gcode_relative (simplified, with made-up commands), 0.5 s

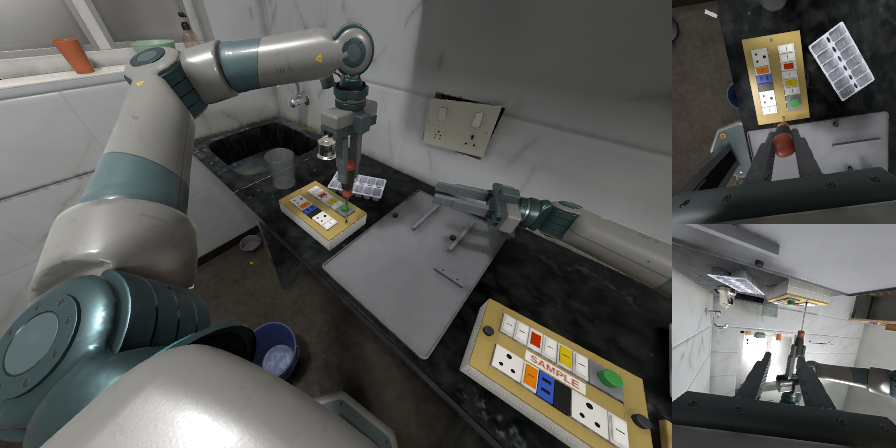R 656 77 1037, -17 98 0, -98 -17 0, 46. L 557 293 1066, 0 -1 -100, 97 -22 0, 29. Base. Camera 123 45 1388, 59 39 -71, 55 -84 0

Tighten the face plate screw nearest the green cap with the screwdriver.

T1 G91 G1 X0.0 Y0.0 Z0.0 A0.0 B0.0 C0.0 S46.3
T2 G91 G1 X0.3 Y-1.5 Z-0.1 A0.1 B0.1 C-57.8 S19.3
